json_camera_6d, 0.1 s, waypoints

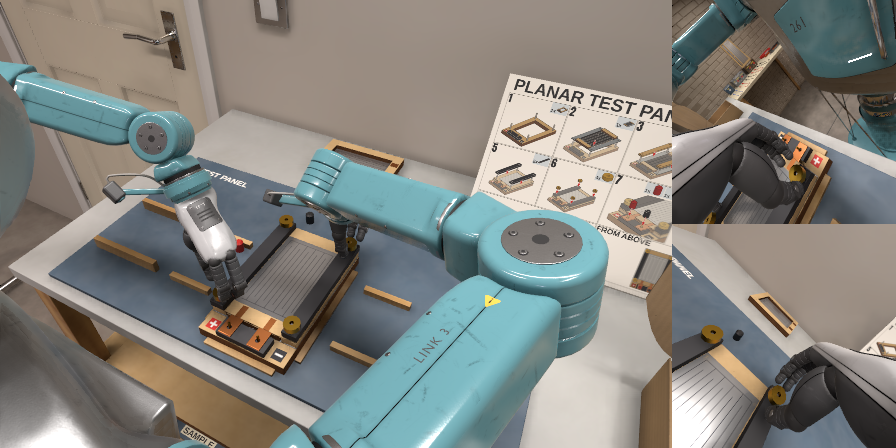R 23 29 784, 0 75 67, 44 -60 67, 32, tips 15 23 125, 24 71 125, 6 70 125. L -172 86 695, 0 74 67, -67 -50 55, 31, tips 15 -24 124, 24 -70 125, 7 -70 125. Base. Camera 614, 0 -74 -67
{"right": {"position": [0.023, 0.029, 0.784], "rotation": [-0.898, -0.294, 0.327, 0.440, -0.598, 0.670], "gripper": 0.032, "thumb": [0.015, 0.023, 0.125], "index": [0.024, 0.071, 0.125], "middle": [0.006, 0.070, 0.125]}, "left": {"position": [-0.172, 0.086, 0.695], "rotation": [-0.742, 0.451, -0.496, -0.671, -0.497, 0.551], "gripper": 0.031, "thumb": [0.015, -0.024, 0.124], "index": [0.024, -0.070, 0.125], "middle": [0.007, -0.070, 0.125]}, "base": [0.000, 0.000, 0.000]}

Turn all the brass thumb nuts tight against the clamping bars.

{"right": {"position": [0.024, 0.030, 0.784], "rotation": [-0.901, -0.292, 0.320, 0.434, -0.602, 0.670], "gripper": 0.021, "thumb": [0.015, 0.029, 0.124], "index": [0.024, 0.063, 0.125], "middle": [0.006, 0.065, 0.125]}, "left": {"position": [-0.172, 0.088, 0.694], "rotation": [-0.579, 0.545, -0.606, -0.815, -0.390, 0.428], "gripper": 0.031, "thumb": [0.016, -0.024, 0.124], "index": [0.024, -0.070, 0.125], "middle": [0.007, -0.069, 0.125]}, "base": [0.000, -0.001, 0.000]}
